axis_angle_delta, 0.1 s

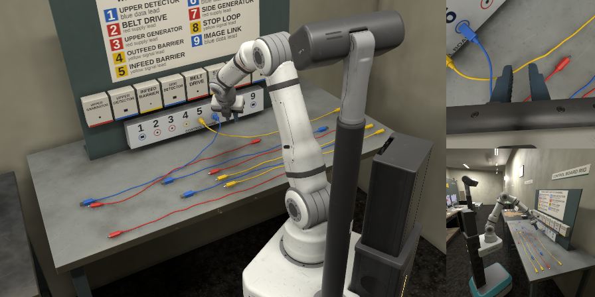R 546 -323 113, 19 -46 -87, -92 -38 0, 21. Base. Camera -336 871 936, 52 -66 -54, -81 -59 -6

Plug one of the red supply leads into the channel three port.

position: -1.3 0.0 -0.6; rotation: 0.02 0.02 -1.00 10.0
base: 0.0 0.0 0.0
